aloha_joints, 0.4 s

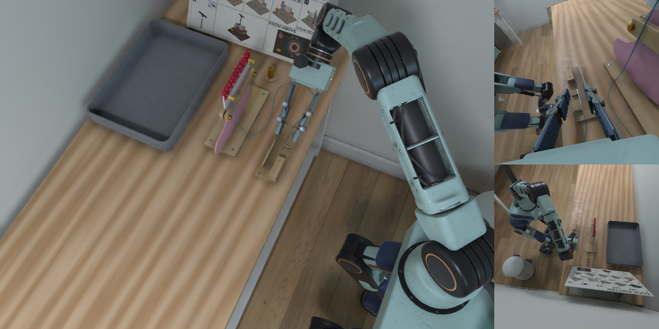R joints 35 56 -19 76 46 97 24, 448 -220 836, 3 78 -62, 100 -3 1, 35. Torso joints 253. Base. Camera 262 346 1825, 22 -39 -89, -90 -44 -3
[0.615, 0.973, -0.340, 1.333, 0.797, 1.700, 0.425, 0.25, 0.253, 0.000, 0.000, 0.000]

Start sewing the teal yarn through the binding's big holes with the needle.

[0.615, 0.972, -0.340, 1.344, 0.803, 1.688, 0.424, 0.06, 0.253, 0.000, 0.000, 0.000]
